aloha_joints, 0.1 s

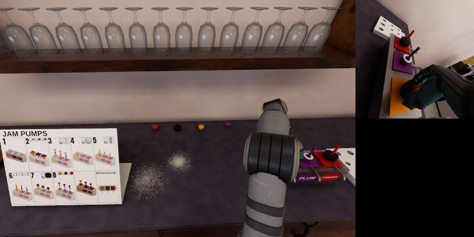R joints 6 33 -27 81 -22 77 106, 421 -288 141, 1 0 -100, -64 -77 -1, 38, tips 11 13 104, 18 64 105, 3 63 105. Torso joints 578. Base. Camera 25 156 662, 78 -3 -63, -4 -100 0
[0.112, 0.569, -0.474, 1.408, -0.389, 1.339, 1.843, 0.47, 0.011, 0.013, 0.104, 0.018, 0.064, 0.105, 0.003, 0.063, 0.105, 0.578, 0.000, 0.000, 0.000]

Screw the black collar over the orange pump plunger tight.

[0.192, 0.782, -0.506, 1.085, -0.203, 1.675, 2.091, 0.45, 0.012, 0.013, 0.105, 0.018, 0.065, 0.105, 0.003, 0.064, 0.105, 0.578, 0.000, 0.000, 0.000]
